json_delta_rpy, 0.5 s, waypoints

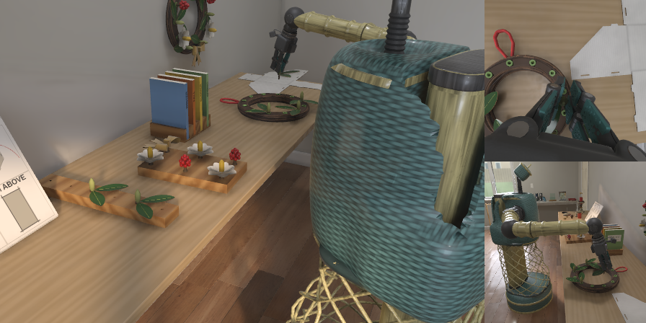R 923 -630 160, 33 2 -94, 0 -100 -2, 14. Base. Camera -456 965 684, 64 -64 -43, -70 -71 2

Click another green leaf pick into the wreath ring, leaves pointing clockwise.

{"arm": {"position": {"x": 5.5, "y": -8.0, "z": 0.0}, "rotation": {"roll": -0.5, "pitch": -0.3, "yaw": -0.1}, "grip": 0.00}}
